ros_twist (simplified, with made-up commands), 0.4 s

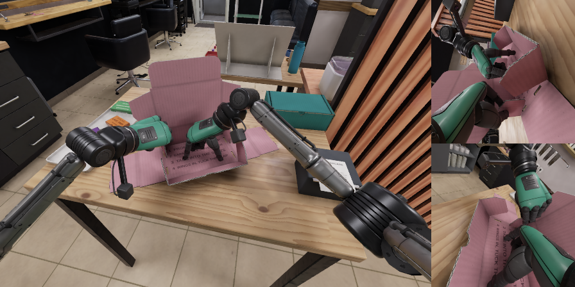R 540 -13 14, 2 2 -100, 13 99 2, 66, tips 14 -11 123, 15 95 127, 6 45 63, -10 43 57, -22 42 51. L 579 101 54, 69 10 -71, -28 95 -14, 0, tips 14 -42 123, 16 -53 125, 6 -45 63, -10 -43 56, -22 -42 51. Base. Head -6 34. Camera 160 -9 434, 72 -9 -69, -10 -99 2

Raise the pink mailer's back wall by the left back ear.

right_twist: {linear: {x: -0.008, y: -0.004, z: 0.010}, angular: {x: 0.00, y: -0.01, z: -0.13}}
right_gripper: {position: 0.051}
right_thumb: {thumb_x: 0.001, thumb_y: -0.009, thumb_z: 0.000}
right_index: {index_x: 0.002, index_y: 0.009, index_z: 0.000}
right_middle: {middle_x: 0.000, middle_y: 0.000, middle_z: 0.000}
right_ring: {ring_x: 0.000, ring_y: 0.000, ring_z: 0.000}
right_little: {little_x: 0.000, little_y: 0.000, little_z: 0.000}
left_twist: {linear: {x: 0.007, y: -0.010, z: -0.001}, angular: {x: -0.02, y: 0.00, z: -0.12}}
left_gripper: {position: 0.000}
left_thumb: {thumb_x: 0.000, thumb_y: 0.000, thumb_z: 0.000}
left_index: {index_x: 0.000, index_y: 0.000, index_z: 0.000}
left_middle: {middle_x: 0.000, middle_y: 0.000, middle_z: 0.000}
left_ring: {ring_x: 0.000, ring_y: 0.000, ring_z: 0.000}
left_little: {little_x: 0.000, little_y: 0.000, little_z: 0.000}
cmd_vel: {linear: {x: 0.000, y: 0.000}, angular: {z: 0.000}}
head: {pan: 0.00, tilt: 0.00}
